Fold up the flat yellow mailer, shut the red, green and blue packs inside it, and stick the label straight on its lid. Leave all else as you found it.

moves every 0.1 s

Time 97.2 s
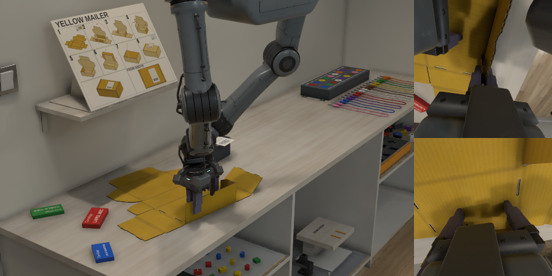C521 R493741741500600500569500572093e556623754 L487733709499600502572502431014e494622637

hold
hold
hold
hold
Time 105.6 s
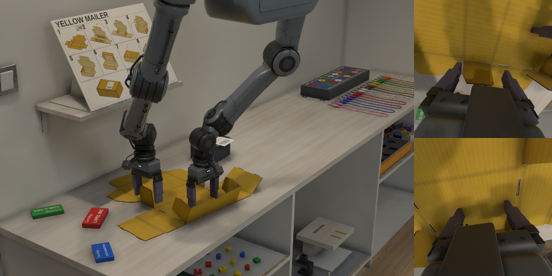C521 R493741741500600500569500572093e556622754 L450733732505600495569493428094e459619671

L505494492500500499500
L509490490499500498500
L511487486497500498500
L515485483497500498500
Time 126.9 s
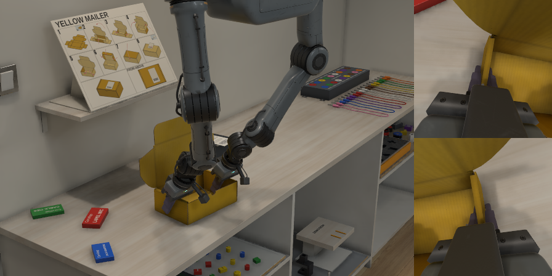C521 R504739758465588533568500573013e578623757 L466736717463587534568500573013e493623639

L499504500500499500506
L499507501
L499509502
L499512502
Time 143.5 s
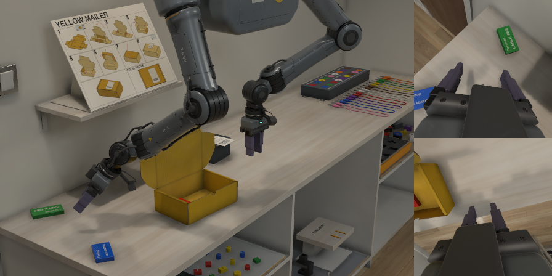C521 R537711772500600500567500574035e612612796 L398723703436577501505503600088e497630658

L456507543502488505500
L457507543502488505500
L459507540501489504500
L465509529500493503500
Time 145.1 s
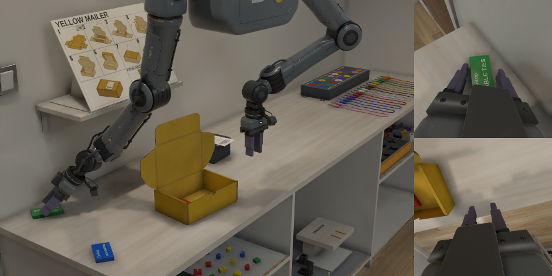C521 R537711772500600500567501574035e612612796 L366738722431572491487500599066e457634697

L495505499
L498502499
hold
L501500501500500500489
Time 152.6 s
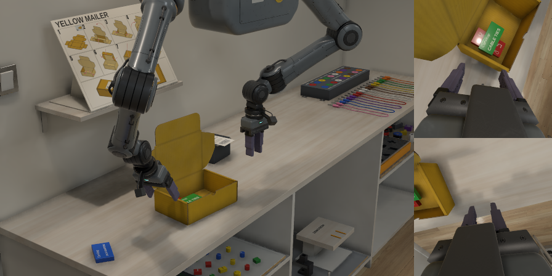C521 R537711772500600500567501574035e612612796 L462719704528586543591491459080e455609622

L461504457485481504500
L462504457485482504500
L462505457485482504500
L462505457486481504500
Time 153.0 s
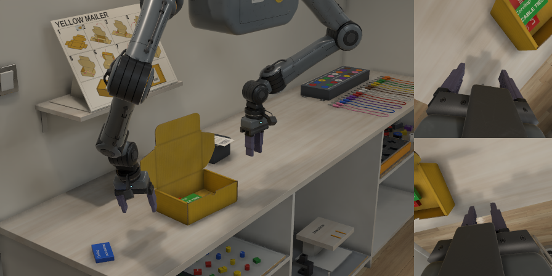C521 R537711772500600500567501574035e612612796 L445721685513595528599490489080e454601615

L463505457486481504500
L463504457485481503500
L462504459485482503500
L463505460486483504500
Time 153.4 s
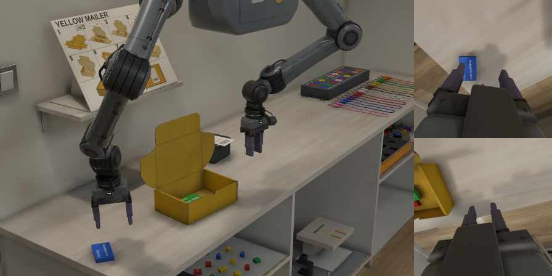C521 R537711772500600500567501574035e612612796 L429723666503600509598496519080e452598614

L473510470489487503500
L484515482493491502500
L494511492
hold
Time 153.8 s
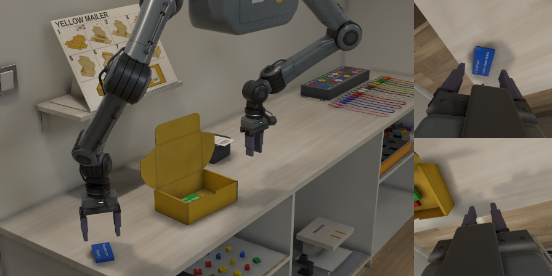C521 R537711772500600500567500574035e612612796 L423727658500600500595500530080e452601616

hold
hold
L500511501500500500490
L500521500
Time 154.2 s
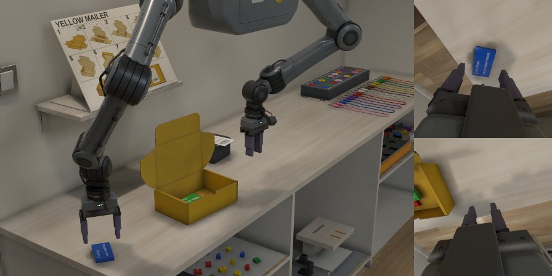C521 R537711772500600500567501574035e612612796 L423731658500600500595500530080e452602617

L500525501
L499523500
L499519499
L500513500500500500487
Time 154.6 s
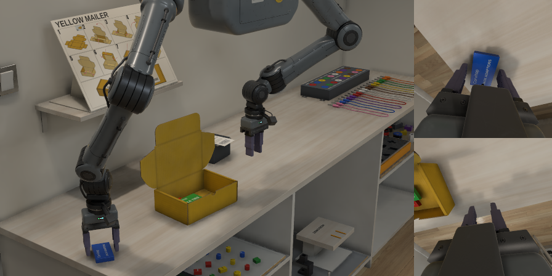C521 R537711772500600500567500574035e612612796 L423740658500600500595500530063e453609622

L500507500
hold
hold
hold
L501500499499500500495
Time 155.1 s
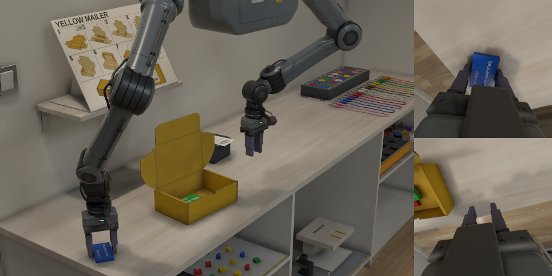C521 R537711772500600500567500574035e612612796 L422741658500600500595500530057e453610624

hold
L500500500500500500495
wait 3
L500500500500500500495
hold
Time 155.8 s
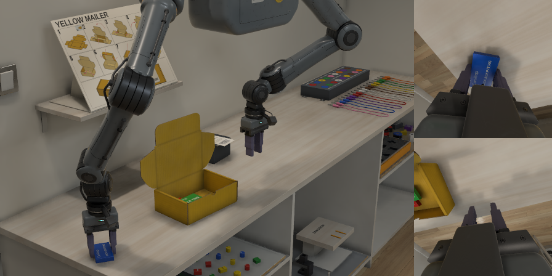C521 R537711772500600500567500574035e612612796 L423741658500600500595500530050e453610624

L501488502500499500500
L503466505500497500500
L511461513500495500500
L524473527500493500500
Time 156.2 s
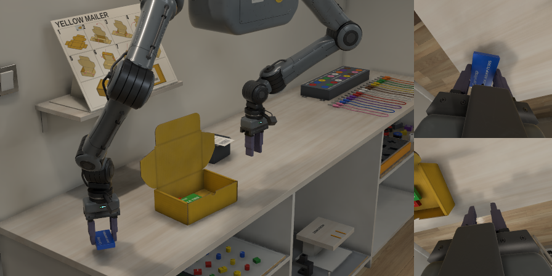C521 R537711772499600500567501574035e612612796 L425730660500600499594500534050e454604618

L534485539501491500500
L536491543501491500500
L535492541500492500500
L535492541500492500500
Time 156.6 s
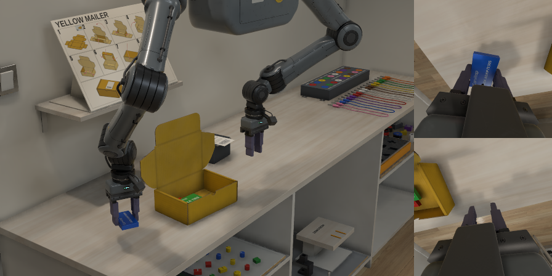C521 R537711772500600500567500574035e612612796 L439725678500600500589500546050e463608619

L535492542500492500500
L535492542500491500500
L534492541500491500500
L535492541500492500500
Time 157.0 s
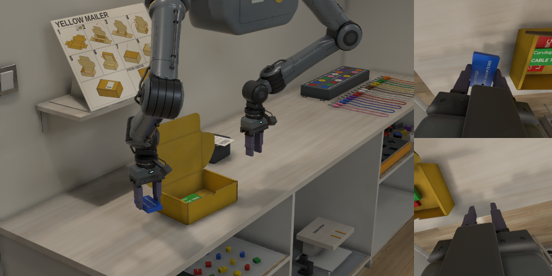C521 R537711772500600500567500574035e612612796 L453721695500600500583500556050e472615626

L535492541501492500500
L535492541501492500500
L535492541500492500500
L534492541500492500500
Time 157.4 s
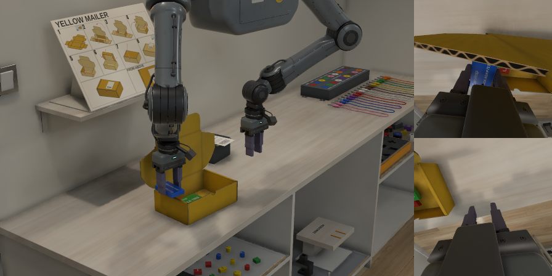C521 R537711772500600500567500574035e612612796 L470717716500600500574500567050e474623635

L529497534500493500500
L519504522500495500500
L510507512
L504504504
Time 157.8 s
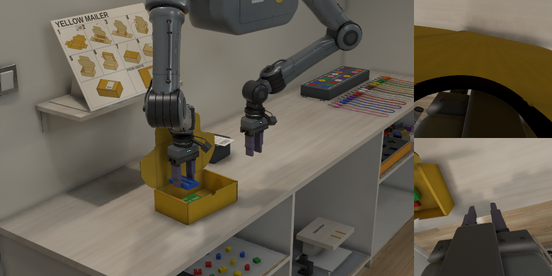C521 R537711772500600500567500574035e612612796 L479718727500600500568501573050e472628644

hold
hold
R491500487 L501512500
R483500475500501500500 L501524500
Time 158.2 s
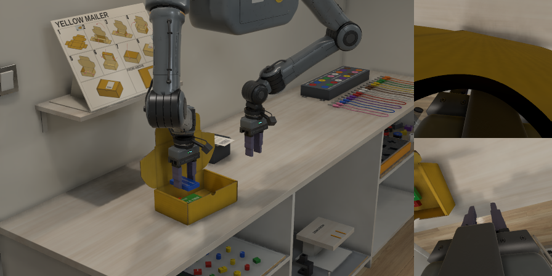C521 R537711772500600500567500574035e611613795 L479719727500600500568500573050e472628645

R482500474 L500527498
R486499480 L501525498
R493499489 L502521500
L501514500500500500514
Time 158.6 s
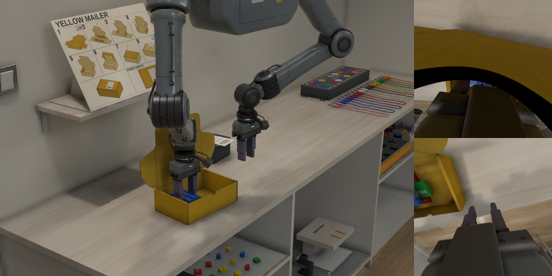C521 R530710761500600500568500573035e606618794 L479732727500600500568500573050e474630649

R500500500500501500500 L501506500
hold
hold
hold
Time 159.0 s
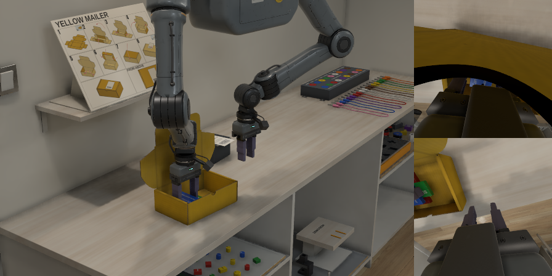C521 R530710761500600500569500573035e606618794 L480733727500600500568500573064e474631650

hold
L500498500
L500487500
L501475499e493495488
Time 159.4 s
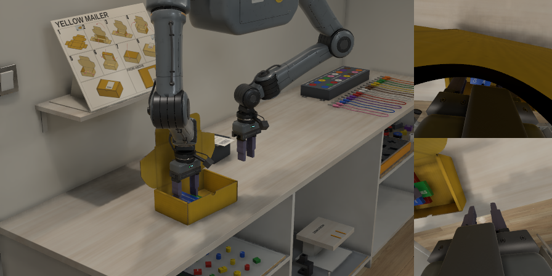C521 R530710761500600500569500573035e606618794 L480729727500600500568500573064e474630649

L502469498e492494486
L500470495e494493485
L493478481e497487476
L484486465e500480466
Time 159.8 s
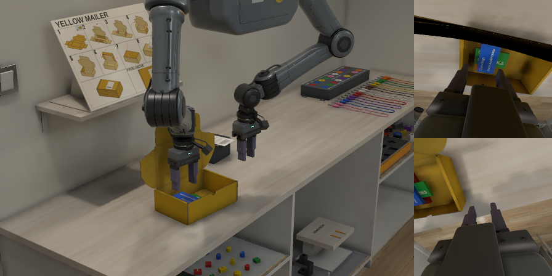C521 R530710761500600500569500573035e606618794 L479718723500600500568500573064e472626641

L479490456e503476462
L479490457e504474464
L480489458e505472467
L480490458e506472470
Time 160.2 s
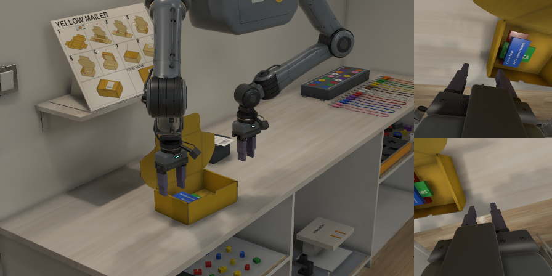C521 R530710761500600500569500573035e606618794 L469713701500600500568500573064e474615625

L482492463e504476476
L486493472e502481482
L492496485e500489491
hold
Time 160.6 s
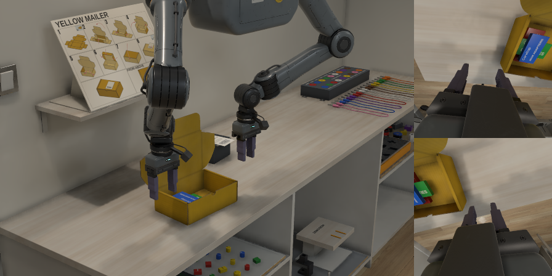C521 R530710761500600500569500573035e606618794 L465711691500600500568500573064e475606616

hold
hold
B499500500
B493502500
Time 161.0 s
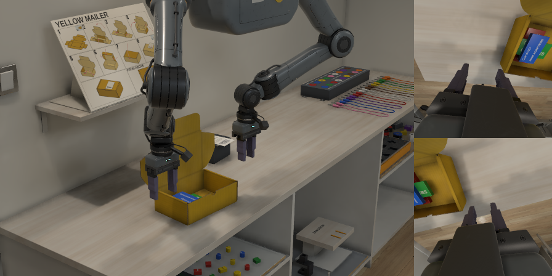C521 R530710761500600500569500573035e606618794 L465711691500600500568500573064e475606616

B482504500
B469507500
B458509500
B450511500
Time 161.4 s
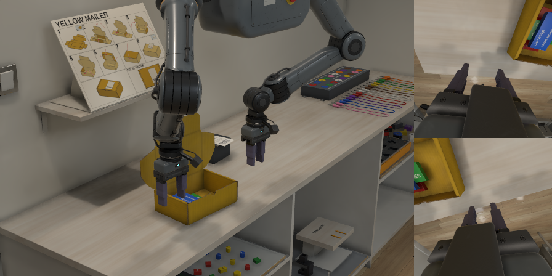C521 R538710748500600500569500573035e613618783 L473711679500600500568500573064e482606606

B443513499
B440514499
B440513500
B443512500
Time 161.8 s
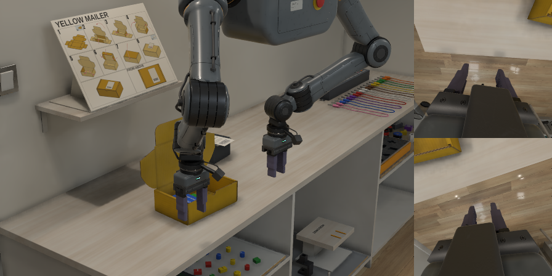C521 R554710725500600500569500573035e628618761 L489711656500600500568500573064e497606584

B449511500
B457510500
B467508500
B478505499
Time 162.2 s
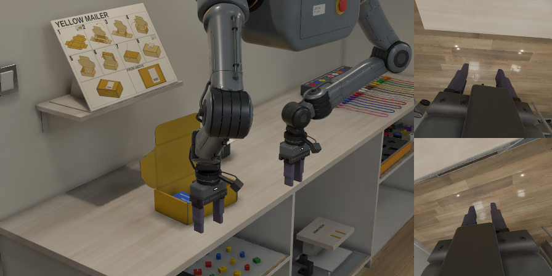C521 R564710710500600500569500573035e639618745 L499711640500600500569500573064e508606567

hold
hold
hold
hold
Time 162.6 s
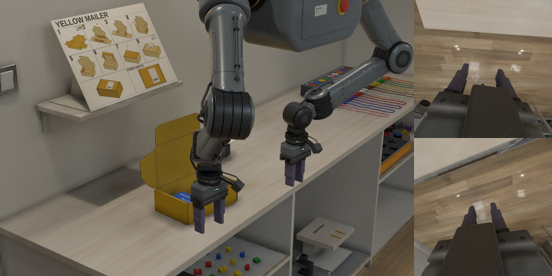C521 R564710710500600500569500573035e640618743 L499711641500600500569500573064e509606566

hold
hold
hold
R503475502500494500515 L512480512500506500495
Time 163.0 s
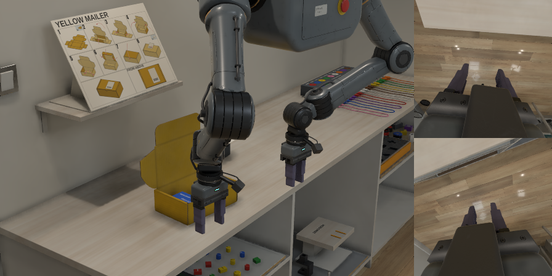C521 R565709710500600500568500573035e640618743 L500710641500600500569501572064e510606566

R504451505500487500500 L524460525500513500500
R500446511500481500500 L527454531500519500500
R491452516500477500500 L522456531500523500500
R481466523500476500500e503506417 L508464533500523500495
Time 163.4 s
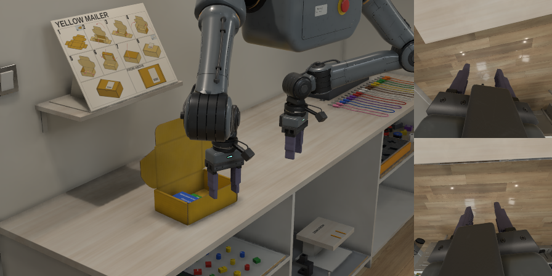C521 R563689714499600499547501588050e650614730 L509692653499600500585500552059e499608568

R475482531501477499500e479516419 L495473538500522500500
R469491536501477499500e456525435 L482482543500523500496
R463496540501475499500e442529455 L467491544500525500500
R458499542501474500500 L458497543499525500500
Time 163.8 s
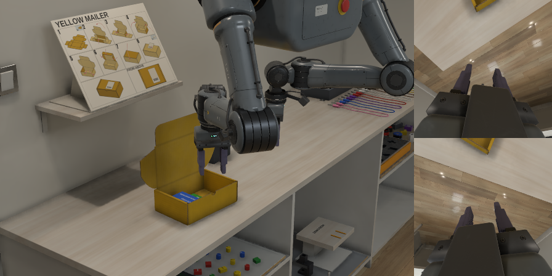C521 R548684731500600499507501600050e634623700 L499684672500600500599500514050e523621584

R457500542501474500500 L456499544500526500500
R458500541500474500500 L455500545500527500500
R458500540500474500500 L455500544500526500500
R458500540501474500500 L455499544500526501500
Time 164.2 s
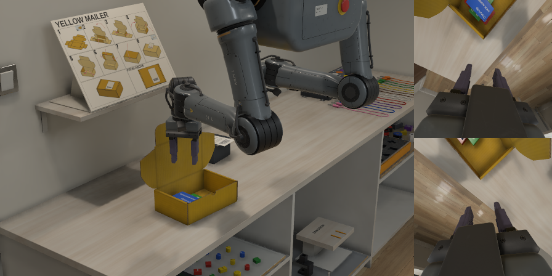C521 R531684746500600499473501596050e605633700 L481684689501600500598499479050e528632614

R459499541501474500500 L456499543500526501500
R459499540500474500500 L456500543500526500500
R459500540500474500500 L456500543500526500500
R462500538501478500500 L458499541501522501500
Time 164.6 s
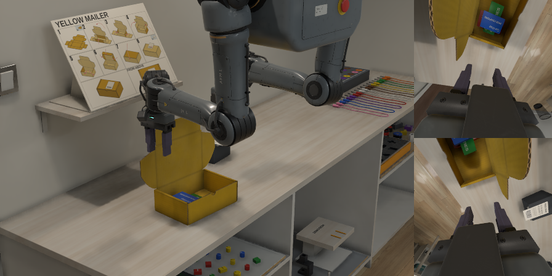C521 R510684766501600500434501575050e583636714 L459684710500600500579499439050e514636638

R466499533501486501500 L463499535501514501500
R477500522500494501500 L476500523500506500500
R490500509500498500500 L489500510500502500500
hold
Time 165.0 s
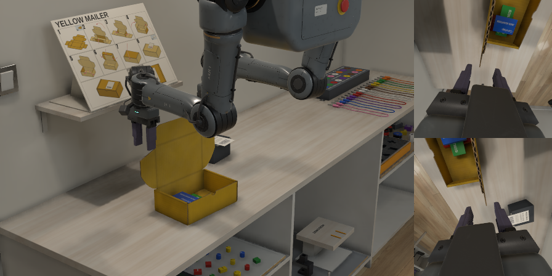C521 R501683774500600500427500568050e573634725 L449683719500600500573500432050e502635649

hold
hold
R498519503500500500490 L498519503500500500490
R496538505 L496538505
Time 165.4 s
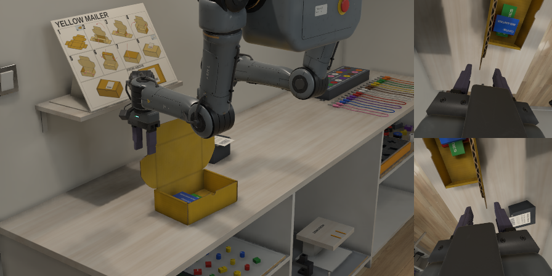C521 R501687774500600500427500568050e574634727 L449687719500600500573500431050e501635648

R498541504 L497541503
R500534502500501501470 L499533501
R501520500 L500520499501500500460
hold
